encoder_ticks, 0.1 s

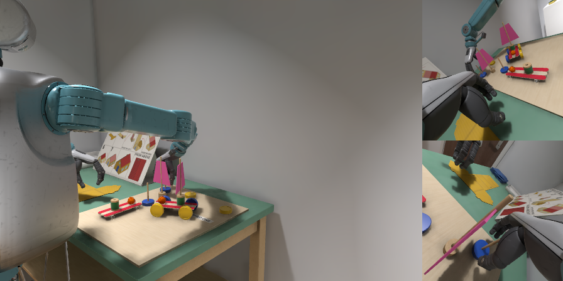R joints 85 29 -92 47 122 -55 -67, 633 -201 56, 0 0 -100, 35 94 0, 55, tips 15 12 125, 21 82 125, 4 82 125. L joints 60 36 -68 108 64 -51 10, 454 23 83, -11 -21 -97, -56 82 -12, 39, tips 15 -20 124, 21 -73 125, 4 -74 125. Torso joints 260. Base. Camera -543 -697 462, 95 24 -18, 25 -97 0
3013,2379,1000,2581,3436,1425,1291,55,15,12,125,21,82,125,4,82,125,2727,2461,1280,3280,2780,1467,2159,39,15,-20,124,21,-73,125,4,-74,125,260,0,0,2048

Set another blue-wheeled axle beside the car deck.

2980,2355,1016,2531,3437,1430,1253,54,15,13,125,21,80,125,4,81,125,2727,2460,1280,3280,2781,1467,2159,39,15,-20,124,21,-74,125,4,-74,125,260,0,0,2048
